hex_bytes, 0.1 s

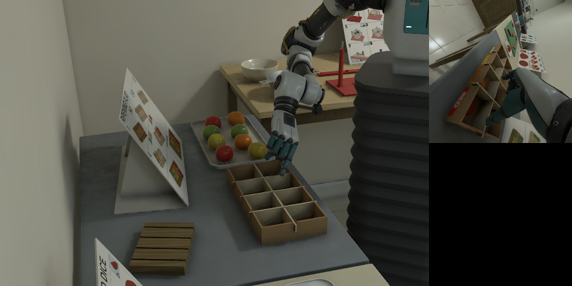R 130 670 1310, -46 87 -18, 23 -8 -97, 72, tips 15 -13 123, 15 106 124, 6 43 76, -10 40 66, -21 39 59. Base. Camera 749, -2 42 91, 100 5 0

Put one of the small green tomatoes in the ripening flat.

7EE7FA8157FF8088014008008008008008008008008008008008008008008008007E48477DA
